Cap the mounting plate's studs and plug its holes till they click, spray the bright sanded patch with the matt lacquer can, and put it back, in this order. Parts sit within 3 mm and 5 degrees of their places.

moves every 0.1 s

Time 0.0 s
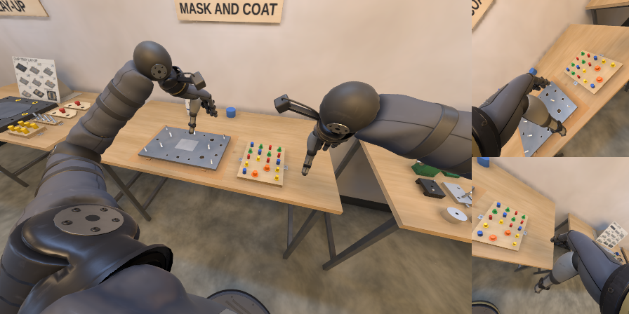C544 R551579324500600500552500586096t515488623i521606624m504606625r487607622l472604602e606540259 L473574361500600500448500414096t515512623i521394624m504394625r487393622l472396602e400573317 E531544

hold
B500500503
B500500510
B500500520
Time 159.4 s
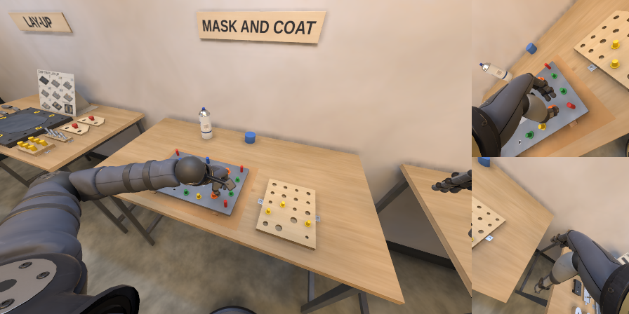C541 R619581293500600500531500595096t515488623i521606624m504606625r487607622l472604602e635554195 L488624337500600500456500410019t515470624i524437625m506437625r490459562l478460557e395581304 E518541

L547500488500518500500r500500502
L547500489500518499500e533508520
L548500489500518499500r500500502l501500501e535506519
L549500488500517500500e538505519
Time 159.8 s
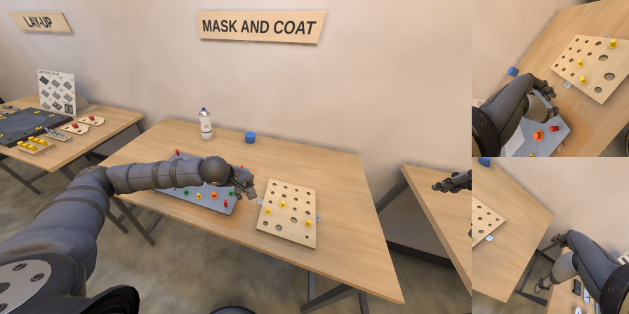C541 R619580293500600500531500595096t515488623i521606624m504606625r487607622l472604602e636554195 L509624332500600500433500426019t515470624i524437626m506437625r490459565l478460559e409585313 E518541

L550500487500516500500e541507517
L549502488500514500500r500501501l500501501e541507514
L541514490500511499500
L530525493500507499500
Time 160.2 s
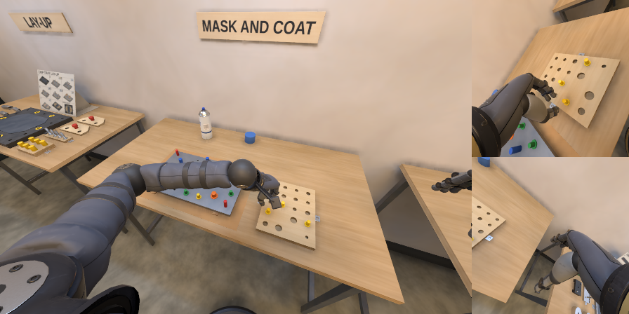C541 R619581293500600500531500595096t515488623i521606624m504606625r487607622l472604602e635554195 L528628328500600500420500440019t515470624i524437626m506437625r490460566l478461560e427588319 E518541

L514531496
L503529499
L499523500
L499515500
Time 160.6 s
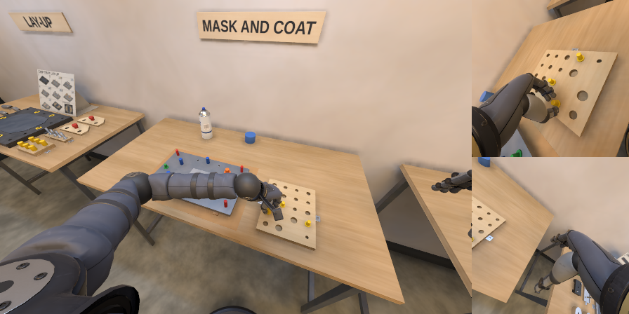C541 R619581293500600500531500595096t515488623i521606624m504606625r487607622l472604602e636554195 L530639327500600500420500441019t515470624i524437626m506437625r490460566l478461560e430595317 E518541

L500508500
hold
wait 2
L499501499t500495500i500506500m500505500
hold
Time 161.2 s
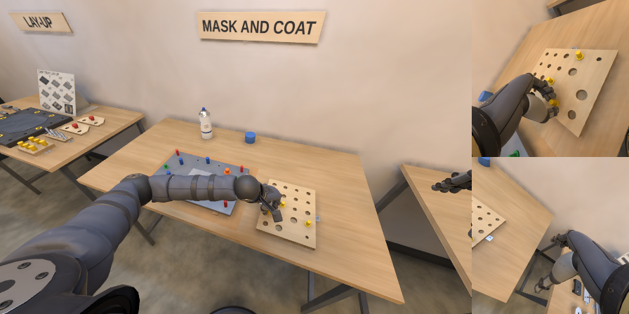C541 R619581293500600500531500595096t515488623i521606624m504606625r487607622l472604602e635554195 L530640327500600500420500440017t516470624i524437626m506437625r490460566l478461560e429596316 E518541

L500501500t499495500i500506500m500505500
Lt499495500i500506500m500505500
Lt500495500i500506500m500505500
L500499500t500500499i500507500m500500499
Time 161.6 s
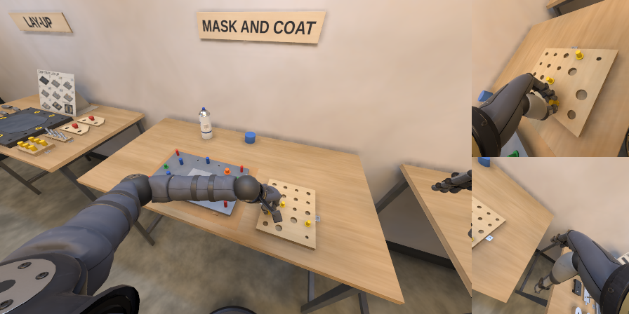C541 R619581293500600500531500595096t515488623i521606624m504606625r487607622l472604602e635554195 L530640327501600500420500440006t515465625i524445626m506442626r490460566l478461560e429596316 E518541

L500494500t501494498i499503498m500503498r500500499
L500487499t501488496i499504497m500505497r500500497l501499498
L500476500i499501498
L498467502i499503499r500500497l501499497
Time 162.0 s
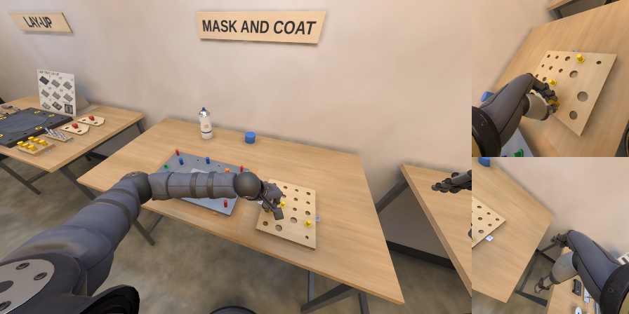C541 R619581293500600500531500595096t515488623i521606624m504606625r487607622l472604602e635554195 L530635327501600500420500440004t515463624i524446625m506442625r490460564l479461558e430594317 E518541

L491464510500498500500t501491497m500506498r500500497l501500497e494478509
L483467520500496500500e487479506
L475480531500493500500r500500497l500500498e480486500
L469494538500490500500t500491497i499504498m499507497r500500497l500500498e476490496
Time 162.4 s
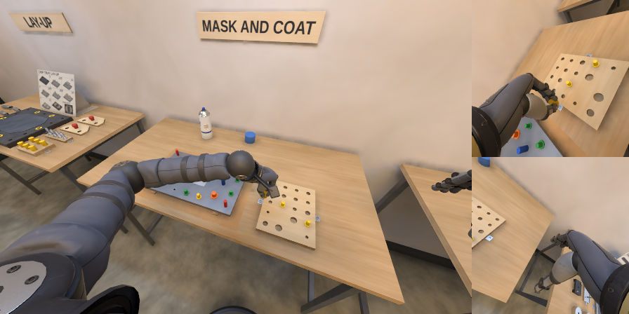C541 R619581293500600500531500595096t515488623i521606624m504606625r487607622l472604602e635554195 L524622335501600500423501436004t516463624i524446626m507442626r490460561l479461555e424586320 E518541

L466500541500488500500
L466500541500486500500r500499497l500499498
L467501540500485500500
L467501540500485500500
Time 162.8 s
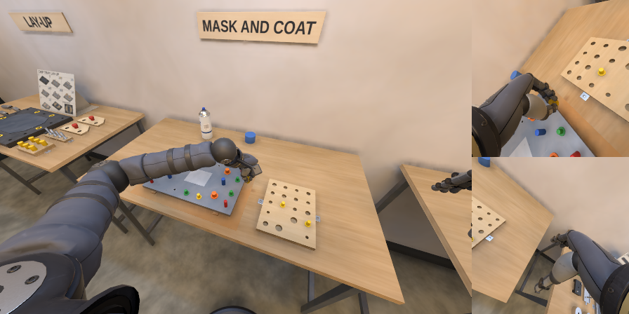C541 R619581293500600500531500595096t515488623i521606624m504606625r487607622l472604602e636554195 L510622353501600500438500422004t516463624i524446625m506443626r490459558l478460553e415583317 E518541

L467501540500484501500m500506497r500499499l500499498
L467500540500484501500
L467500541501485500500
L467500540501486500500r500499499e493493499
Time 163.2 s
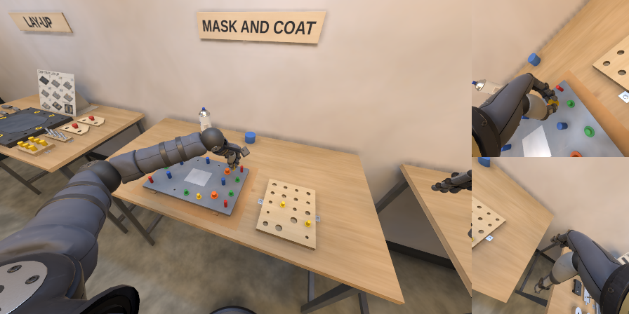C541 R619581293500600500531500595096t515488623i521606624m504606625r487607622l472604602e635554195 L495622370500600500457500410004t516463624i524446625m506443625r490459557l478459551e411582315 E518541

L467500540500487500500
L468500539500488500500
L473505533501491500500
L480511525501494500500t500489497i499505499m500507497r499499500
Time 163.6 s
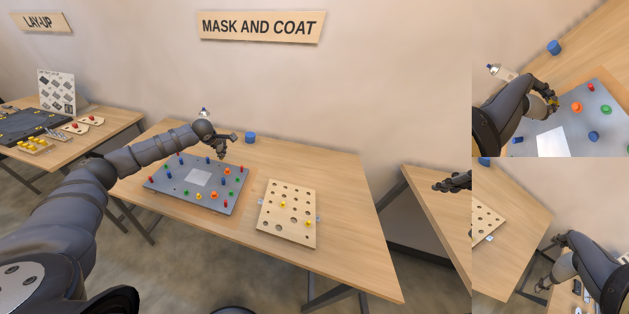C541 R619581293500600500531500595096t515488623i521606624m504606625r487607622l472604602e636554195 L483622385501600500472500404004t516463624i524446625m506443625r490458556l478459551e410580315 E518541

L488519515t500487495i499505498m500508496
L495525507t500491497i499503499m500506497
L498524501
L500517499
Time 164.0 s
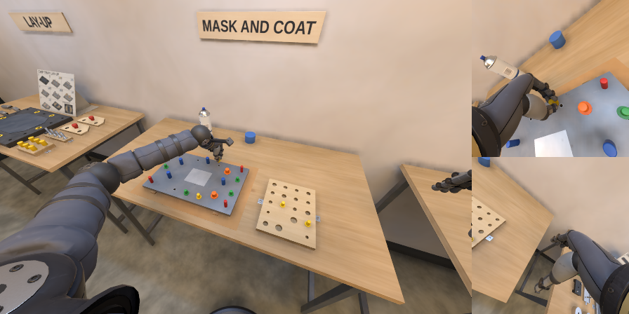C541 R619581293500600500531500595096t515488623i521606624m504606625r487607622l472604602e635554195 L478632391501600500476500403004t516463624i524446625m507442625r489457556l478459551e410583314 E518541

L500508500
L500502500
hold
hold
hold
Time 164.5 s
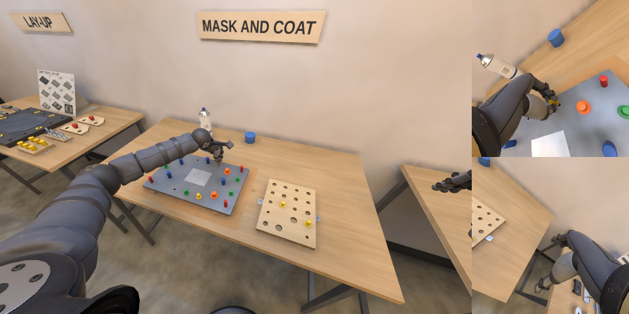C541 R619581293500600500531500595096t515488623i521606624m504606625r487607622l472604602e635554195 L478634391501600500476500403004t516463624i524446625m507442625r489457556l478459551e411584314 E518541

L499502500
L499504501
L500506501
L500506500
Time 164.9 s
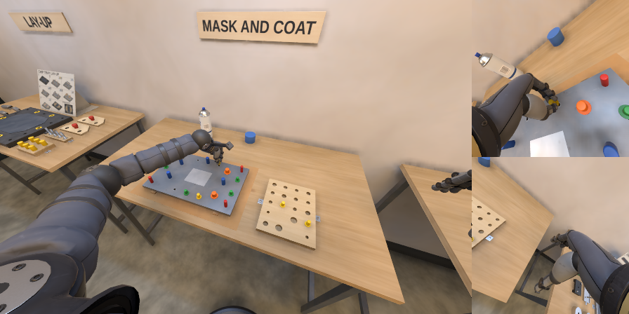C541 R619581293500600500531500595096t515488623i521606624m504606625r487607622l472604602e636554195 L478636391501600500476500403004t516463624i524446625m507442625r489457556l478459551e411585314 E518541

L500506500
L500506500
L500506500
L500504500
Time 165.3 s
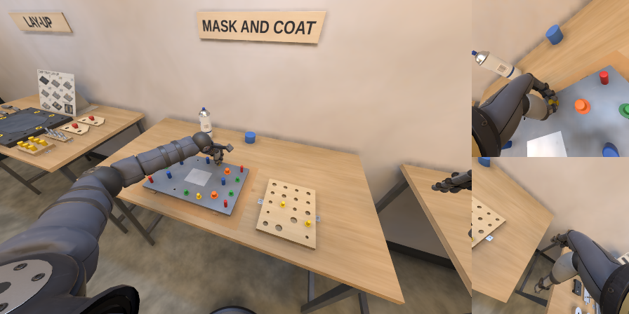C541 R619581293500600500531500595096t515488623i521606624m504606625r487607622l472604602e635554195 L478639391501600500476500403004t516463624i524446625m507442625r489457556l478459551e411586314 E518541

hold
hold
hold
L500505499
L501509499e501500500
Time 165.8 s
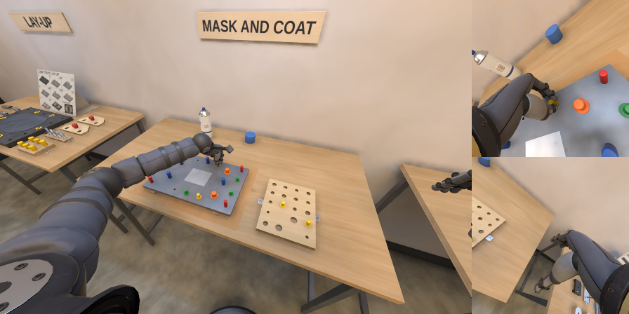C541 R619581293500600500531500595096t515488623i521606624m504606625r487607622l472604602e635554195 L478640391501600501476501403004t516463624i524446625m507443625r489457556l478459551e411586314 E518541

L500512500
L500516499t499489497m499507497
L500519499t499488496i499503499
L499520499t500486495i499503499m499507497
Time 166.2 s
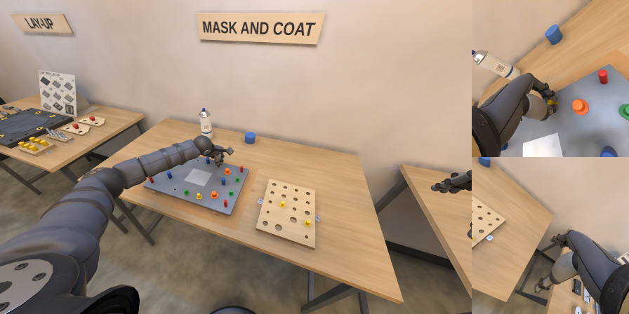C541 R619581293500600500531500595096t515488623i521606624m504606625r487607622l472604602e635555196 L479642393502600502476503403004t515465624i523448624m506444624r489457556l478459551e412587315 E518541

L498520499t501485495i499505498m500506498
hold
L498520498
L498520498
L498519498t501488497i499503499m500504499
L498511498t500496499i500501500m500501500
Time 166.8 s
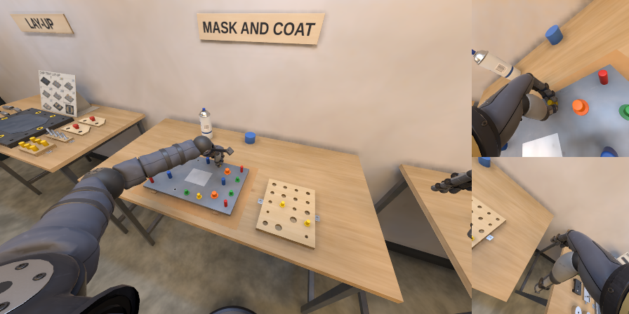C541 R619581293500600500531500595096t515488623i521606624m504606625r487607622l472604602e635554196 L479641393502600503476503403004t515465624i523448624m506444624r489457556l478459551e412587315 E518541

L498504498t500501500i500499500m500499500
L498501499t500503500i500498500m500498500
L499499499t500504500i500497500m500497500
L499493499t500504500i500495500m500496500
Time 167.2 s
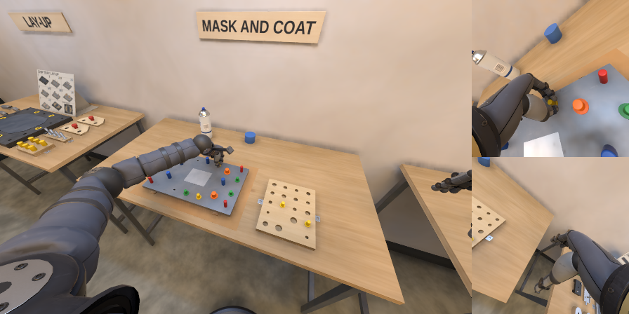C541 R619581293500600500531500595096t515488623i521606624m504606625r487607622l472604602e635554195 L478641391501600500476500403010t515468625i523445625m506441625r489457556l478459551e411587314 E518541

L500485499i500491501m500495500r500502503l500500503
L501471498i500490501r501503504l500501503
L506462494i500494501m500498501r500502506l501502506
L518466484500502500500l501501504
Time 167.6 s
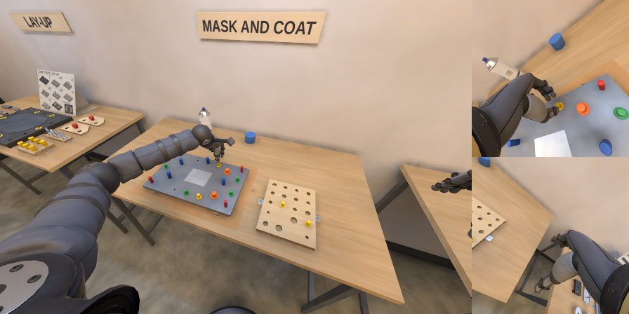C541 R619581293500600500531500595096t515488623i521606624m504606625r487607622l472604602e636554195 L481628389501600501476501403019t515470625i523436625m506437625r490460561l478460555e411583315 E518541

L531478473499505500500i500501500r500500503l500500503e505494505
L538489466499507500500r500500502l500500502e509498506
L541497464500508500500r500500502e512502505
L542500464500510500500r500500502
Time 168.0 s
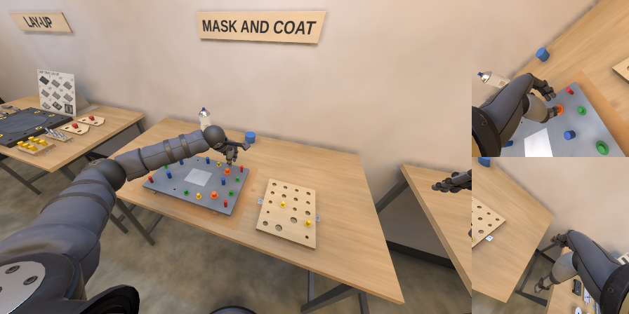C541 R619580293500600500531500595096t515488623i521606624m504606625r487607622l472604602e635554195 L495624377501600500467501406019t515470625i523437625m506437625r490460564l478460558e414582317 E518541

L541501464500511500500r500500502l501500501
L540501463500511500500
L541500463499511500500
L541500464499511500500l500501501
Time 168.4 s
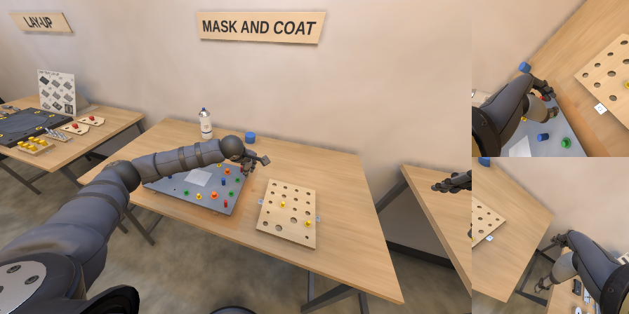C541 R619581293500600500531500595096t515488623i521606624m504606625r487607622l472604602e636554195 L512624361500600500452500412019t515470625i523437625m506437625r490460566l479460559e422585319 E518541

L541500464500512500500e526503507
L541500463500512500500e527501507
L541500463500512500500
L541500464500511500500
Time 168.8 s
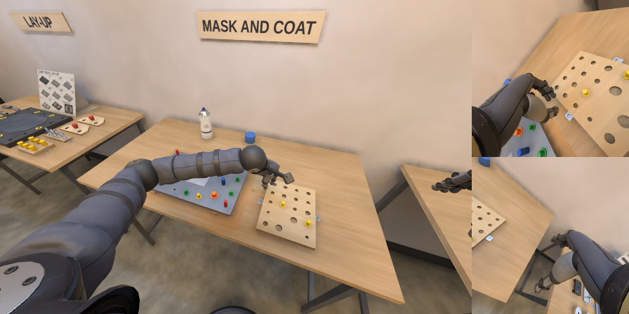C541 R619581293500600500531500595096t515488623i521606624m504606625r487607622l472604602e635554195 L530624345500600500437500422019t515470625i523437625m506437625r490460566l478461560e434586322 E518541

L541500464500511500500
L541500464500511500500
L541500464500510500500
L541500464500509499500e538501498
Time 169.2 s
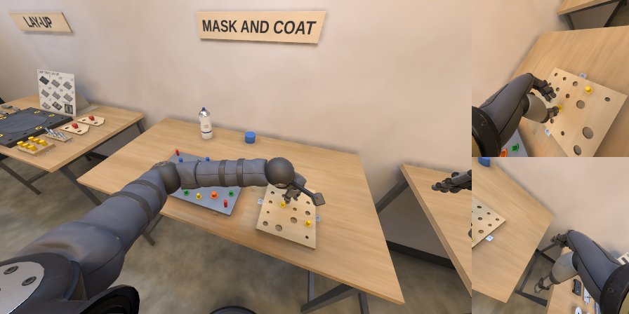C541 R619581293500600500531500595096t515488623i521606624m504606625r487607622l472604602e635554195 L550624327500600500425500434019t515470625i523437625m506437625r490460566l478461560e450589322 E518541

L539502464500508499500
L534512469500506500500
L527523476499504500500
L515529486
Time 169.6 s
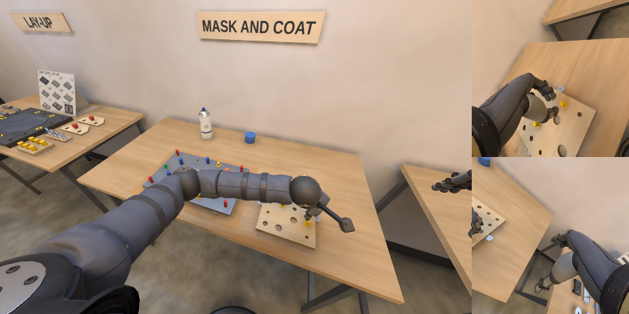C541 R619581293500600500531500595096t515488623i521606624m504606625r487607622l472604602e635554195 L564631315500600499420500441019t515470625i523437625m506437625r490460566l478461560e464592319 E518541

L504530496
L500524500
L499517500
L499508500
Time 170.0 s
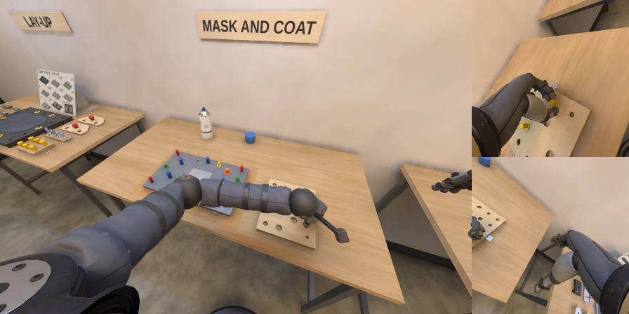C541 R619581293500600500531500595096t515488623i521606624m504606625r487607622l472604602e636554195 L564640315500600499420500441019t515470625i523437625m506437625r490460566l478461560e465597316 E518541

hold
hold
L500500500
Lt500495500i500504500m500504500
L500501500i500505500m500505500
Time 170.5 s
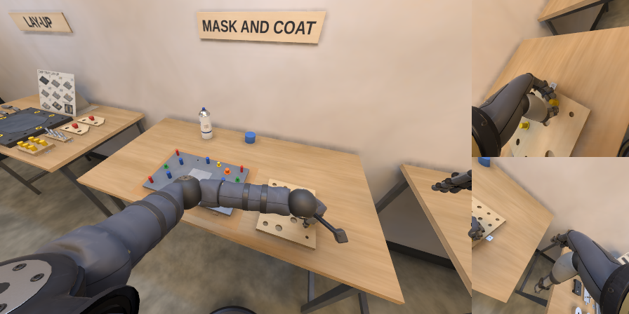C541 R619581293500600500531500595096t515488623i521606624m504606625r487607622l472604602e635554195 L564640315500600499420500440015t516468625i523438626m506439625r490460566l478461560e464597316 E518541

Lt499494500i500505500m500505500
L500501501t499495500i500506500m500505500
Lt500495500i500505500m500505500
L500500500t500500499i500506500m500500499
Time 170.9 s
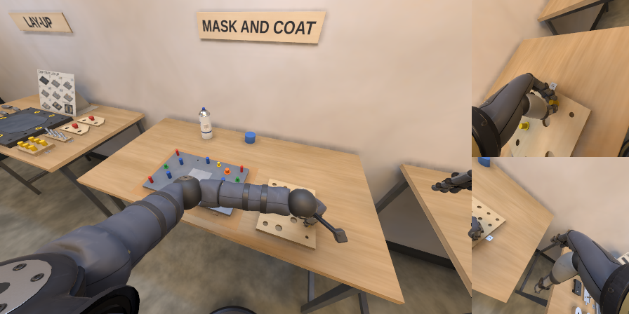C541 R619581293500600500531500595096t515488623i521606624m504606625r487607622l472604602e635554195 L564640315500600499420500441007t515465625i524444626m507442626r490460566l478461560e464597316 E518541

L500499500t500497499i500502500m500502499
L500494500t501491497i499503498m499505498r500500499l501499499
L500485500t501485496i499504498m499507498r500500497l501500497e501491505
L500473500t501487496e502485508
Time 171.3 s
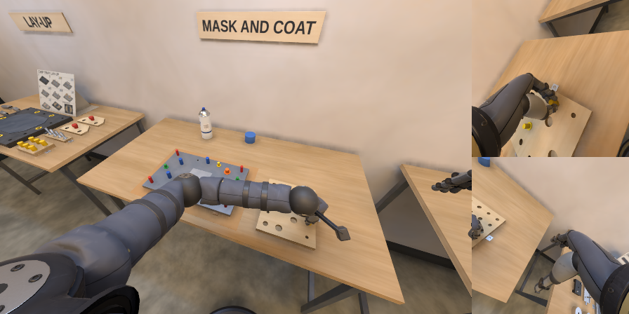C541 R619581293500600500531500595096t515488623i521606624m504606625r487607622l472604602e635554195 L564636315500600499420500441004t515463624i524445626m506443626r490460564l479461558e465596316 E518541

L497464501m500506497r500500497l501500497e501482509
L484464504500498500500t501490497i499505498r500500497l501500497
L468471509500496500500m500507496
L455484513500494500500r500500497l500500498
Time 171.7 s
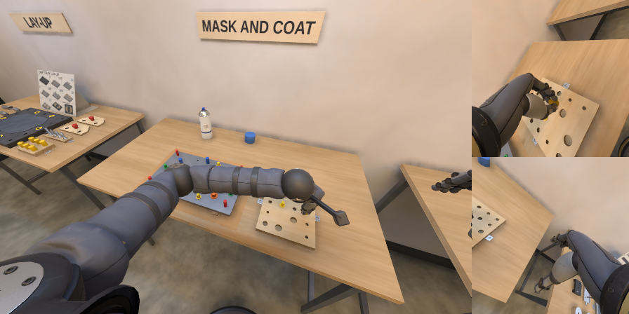C541 R619581293500600500531500595096t515488623i521606624m504606625r487607622l472604602e635554195 L555622318501600500422501437003t515463624i524446625m506443626r490460561l479461555e460589321 E518541

L449494515500492500500t501488496m500508496r500499497l500500498
L447500516500491500500t501486495i498505498e451500501
L447501516500490501500m500509496r500499498l500499498e451497499
L447501516500489501500i498506498r500499498e452496496
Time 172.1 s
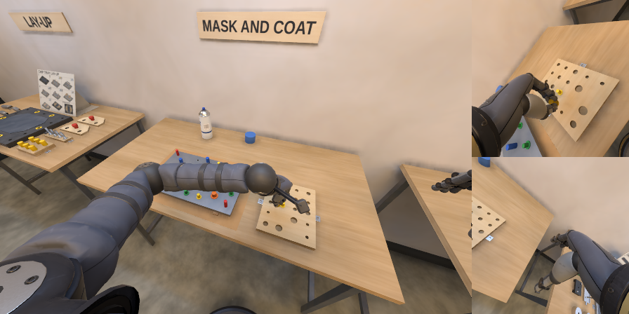C541 R619581293500600500531500595096t515488623i521606624m504606625r487607622l472604602e635554195 L532622325501600500432501427003t515462624i523446625m507443626r490459558l479460552e439589321 E518541

L447500515499488500500m499509496e452496492
L447500515499488500500r500499499l500499499e452495489
L447500516500488501500t500488496i499505498m499508497r499499499e454493487
L447501516500487501500t500490497i499504498m500507497l500499499e455492484
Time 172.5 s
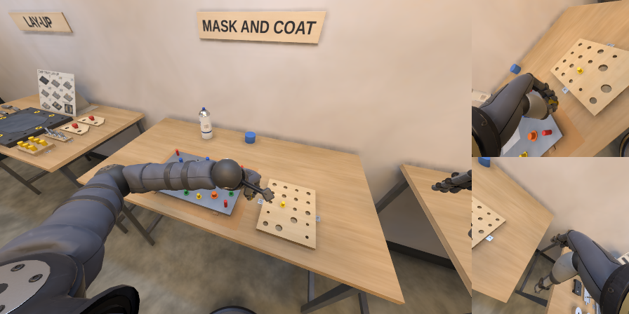C541 R619581293500600500531500595096t515488623i521606624m504606625r487607622l472604602e636554195 L509622331501600500446500416003t515462624i524446625m506442626r490458556l478459551e418587317 E518541

L448501515500486501500t500491497r499499499l500499499e456490482
L448500515500486500500r500499499e456488479
L447500516500487500500e458487476
L447500516500487500500e460483475
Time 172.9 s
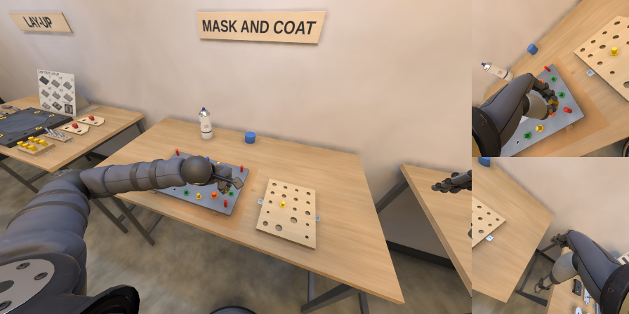C541 R619581293500600500531500595096t515488623i521606624m504606625r487607622l472604602e635554195 L486622338501600500465500407004t515463624i524446625m507442626r490457556l478458550e399582307 E518541

L447500515500487501500
L447500516500488501500
L448501516500488500500
L448500516500488500500
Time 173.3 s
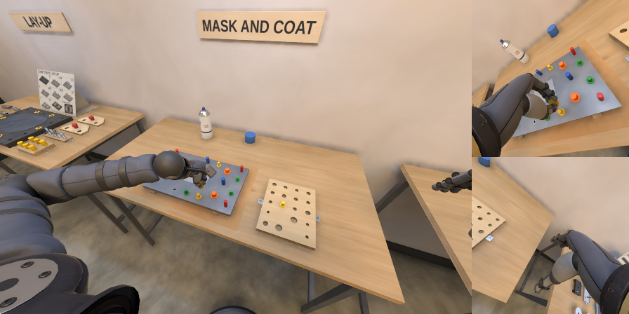C541 R619580293500600500531500595096t515488623i521606624m504606625r487607622l472604602e635554195 L464622345501600500483501402004t515463624i524446625m507442626r490457556l478458550e384573295 E518541

L447500515500489500500
L447500515500491500500
L449501515500492501500
L456504513500493501500
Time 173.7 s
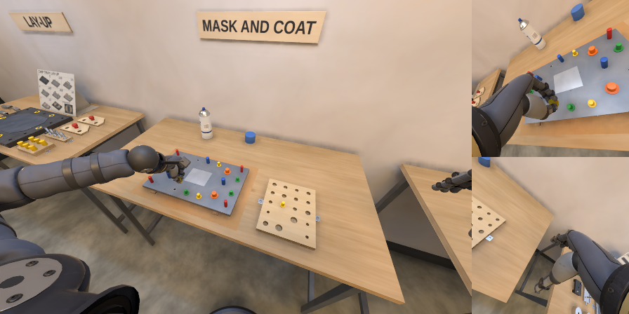C541 R619580293500600500531500595096t515488623i521606624m504606625r487607622l472604602e636554195 L442622352500600500496500400004t515463624i524446625m507442626r490457556l478458550e374564283 E518541

L465509510500494500500
L478518507
L489525504
L497525501
